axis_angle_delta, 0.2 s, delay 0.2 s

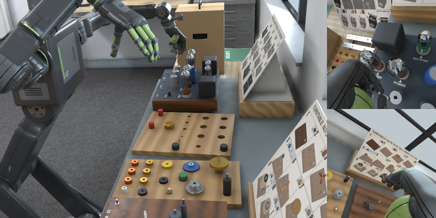R 422 -336 453, 0 0 -100, 97 -26 0, 96, tips 15 -12 123, 21 106 124, 4 106 125, -13 107 122, -28 104 102. L 418 530 174, -13 -32 -94, -65 -69 33, 0, tips 18 -36 106, 19 -53 107, 6 -45 64, -10 -42 57, -22 -41 52. Base. Camera 650 -1253 735, -16 89 -42, 99 14 -7

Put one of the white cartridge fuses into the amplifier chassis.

right position: 0.0 0.0 0.0
left position: -0.9 6.9 -4.9; rotation: -0.72 0.51 0.47 3.3; thumb: 0.1 -0.3 -0.1; index: 0.1 0.4 -0.2; middle: 0.0 0.0 0.0; ring: 0.0 0.1 0.0; little: 0.0 0.0 0.0
base: 0.0 0.0 0.0
